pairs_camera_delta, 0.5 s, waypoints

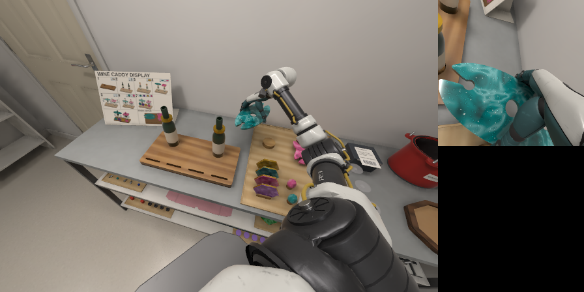R 163 -148 741, 5 73 69, -71 -46 54, 96, tips 16 -22 118, 21 110 121, 4 105 125, -13 108 121, -28 107 100. Base. Head -35 45. Camera 622, 3 -67 -74

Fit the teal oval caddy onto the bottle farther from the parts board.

position x=-118 y=-48 z=-39 rotation rx=-0.3 ry=+14.7 rz=+16.1 thumb thumb_x=-2 thumb_y=+8 thumb_z=+2 index index_x=-1 index_y=-10 index_z=+4 middle middle_x=+1 middle_y=-1 middle_z=+0 ring ring_x=+0 ring_y=-4 ring_z=+1 | base forward=+0 left=+0 turn_left=+0.0
